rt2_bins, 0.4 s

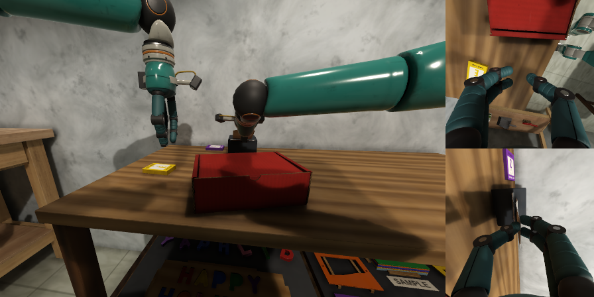R 722 -35 125, 93 -1 -37, 37 0 93, 0, tips 0 -7 144, 12 7 146, -12 6 146. L 520 152 134, -3 0 -100, -98 -19 3, 22, tips 0 20 146, 12 -19 147, -12 -19 147. Base. Head 3 14. Camera 194 5 195, 97 6 -25, 6 -100 0

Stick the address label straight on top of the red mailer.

0 76 129 156 128 128 141 255 128 128 128 128 128 128 128 128 128 129 127 128 128 128 128 211 128 128 128 128 128 128 128 128 128 128 128 128 128 128
